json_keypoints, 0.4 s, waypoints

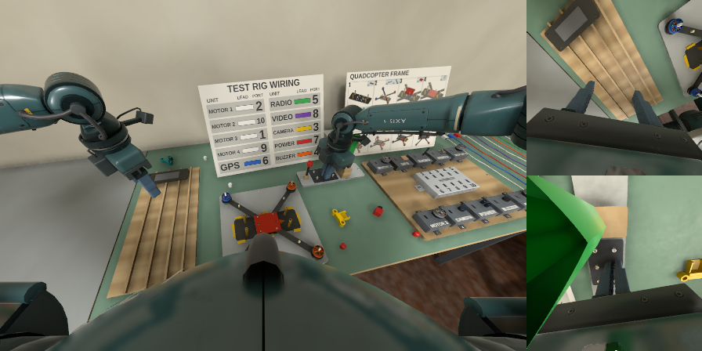R 520 -218 29, 0 0 -100, -91 -40 0, 5. L 376 286 149, 1 0 -100, -58 -81 0, 68. Base. Head 0 48. Camera 108 0 478, 67 0 -74, 0 -100 0
{"right": {"points": [520.4, -218.1, 148.5, 531.8, -213.2, 28.5, 508.6, -223.4, 28.6]}, "left": {"points": [375.3, 285.9, 268.8, 350.7, 250.1, 148.7, 401.8, 321.5, 149.0]}, "base": [0.0, 0.0, 0.000], "head": [0.001, 0.837]}

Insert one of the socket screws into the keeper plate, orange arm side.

{"right": {"points": [516.3, -213.9, 186.7, 525.1, -209.5, 66.6, 507.3, -218.7, 66.7]}}
